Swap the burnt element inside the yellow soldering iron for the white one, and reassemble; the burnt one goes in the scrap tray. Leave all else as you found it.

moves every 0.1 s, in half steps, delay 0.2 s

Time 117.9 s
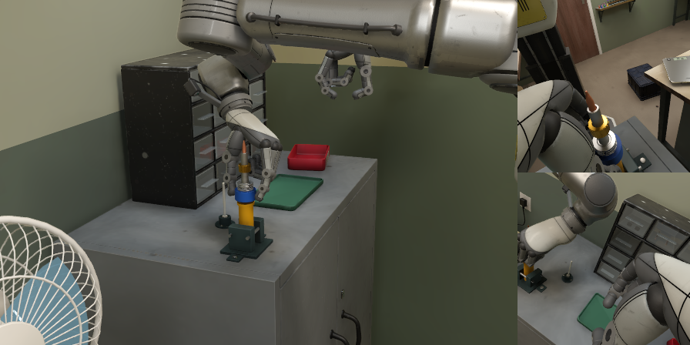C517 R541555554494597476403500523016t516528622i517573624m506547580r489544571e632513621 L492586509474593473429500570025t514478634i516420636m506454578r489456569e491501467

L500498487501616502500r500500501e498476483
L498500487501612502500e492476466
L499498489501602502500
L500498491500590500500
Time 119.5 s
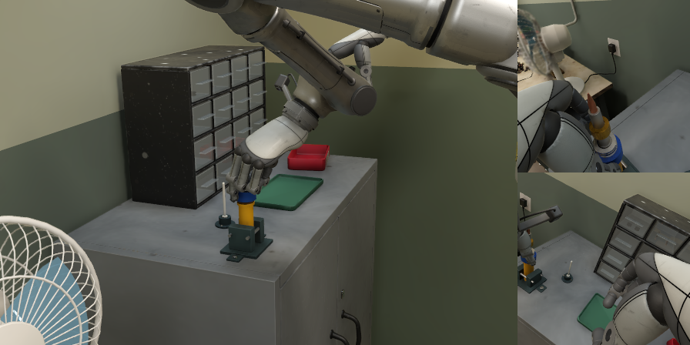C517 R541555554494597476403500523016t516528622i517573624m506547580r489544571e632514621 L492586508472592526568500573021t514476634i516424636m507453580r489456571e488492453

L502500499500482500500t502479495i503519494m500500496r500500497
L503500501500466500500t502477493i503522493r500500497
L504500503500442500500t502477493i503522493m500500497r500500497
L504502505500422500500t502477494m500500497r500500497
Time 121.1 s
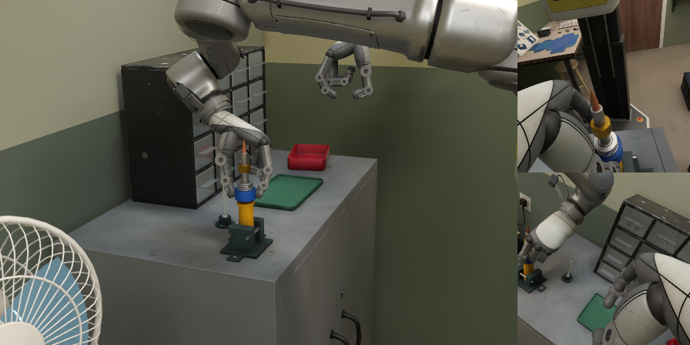C517 R541555554494597476403500523016t516528622i517573624m506547580r489544571e632513621 L492587509504592460401500489019t515474633i518427635m507452568r489454560e486503453

L493502490502382499500t503478494e488506357
L495502489501386502500t503478494e503476369
L497502490501396502500t503478494e514456396
L500500491502408499500e519448424
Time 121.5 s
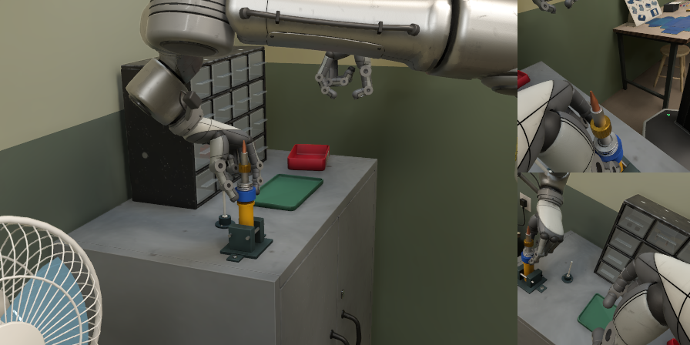C517 R541555554494597476403500523016t516528622i517573624m506547580r489544571e632513621 L491587509533592477444499417019t515474633i518426635m507452568r488453560e483502424

L500498491502428499500e518448455
L501498493503450501500e515452481
L500498496503472501500
L501498497
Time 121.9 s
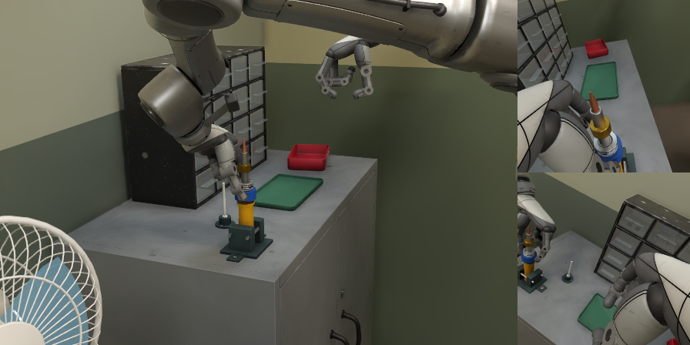C517 R541555554494597476403500523016t516528622i517573624m506547580r489544571e632514621 L491586508540592498496499400019t515474633i518426635m507452568r488453560e486493413

hold
hold
L502496499t502489498i501511498
L502496499498504501500t500501500i500501500
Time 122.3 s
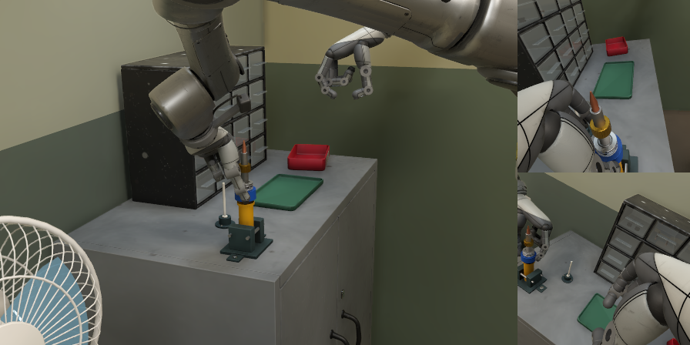C517 R541555554494597476403500523016t516528622i517573624m506547580r489544571e632513621 L491586508540592504509500400019t515474633i518426635m507452568r488453560e488489412

L502496499500518500500i500499500
L501498502500536500500t500501500
L501498502500560500500e480562532
L504498505500580500500t500501500i500500499
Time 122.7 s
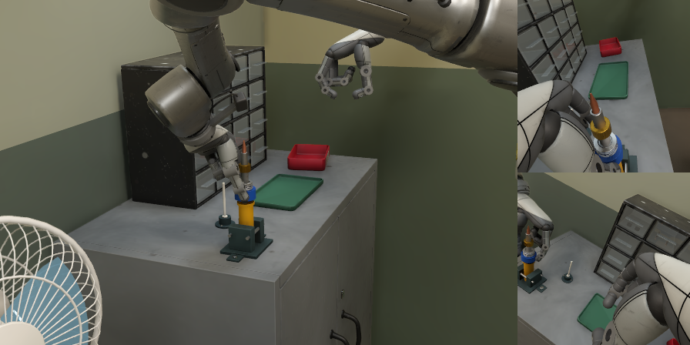C517 R541555554494597477403500523016t516528622i517573624m506547580r489544571e632513621 L491586508539592498495500400022t514476634i517424636m507452568r488453560e486494412

L506498508500596500500t500502500i501499500e481560594
L508500507500608500500e487556620
L512498506500614500500i500499500e498542632
L512498503500616500500m500501502r500501502e507534634
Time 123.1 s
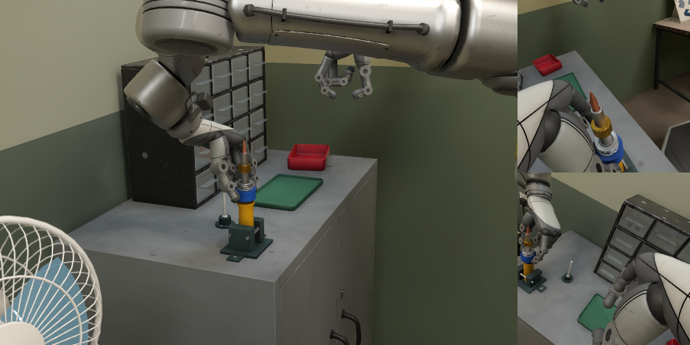C517 R541555554494597477403500523016t516528622i517573624m506547580r489544571e632513621 L491586508531592477441500419024t514477634i518423635m507452568r488453560e483503423

L512498501498616501500i499499500m500501506r500501505e517522627
L511498499498616501500m500502508r500501505e523514611
L510498497498616501500i499499500m500501508r500501506e524508595
L510498497499616503500i499499500m500500506r501501505e526484576
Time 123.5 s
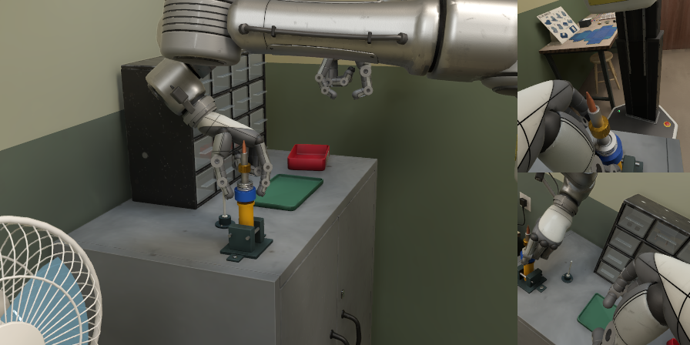C517 R541555554494597477403500523016t516528622i517573624m506547580r489544571e632513620 L492586508500593462400501503024t514478634i517422635m507453574r488454564e485511453

L509498496500616504500r501501505e530448572
L508496494500614504500m500499502r500502503e534424561
L506496490499616503500r500501502e526436536
L503498488499616503500e512458506
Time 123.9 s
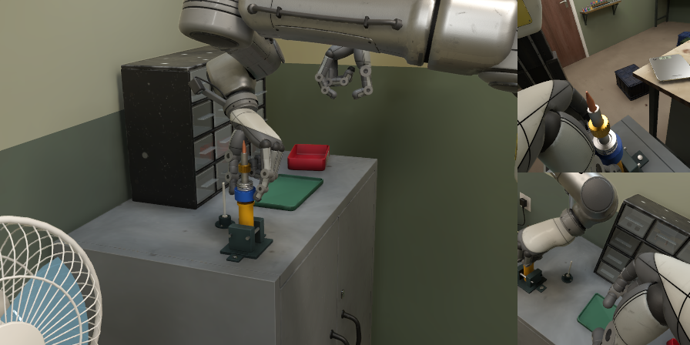C517 R541555554494597476403500523016t516528622i517573624m506547580r489544571e632513621 L492586509471593476437500577025t514478634i516420635m507453579r489456570e491501467

L500500487501616502500e498474483
L500498487501612502500e491480467
L501498488500602500500e488482457
L500498491500590500500
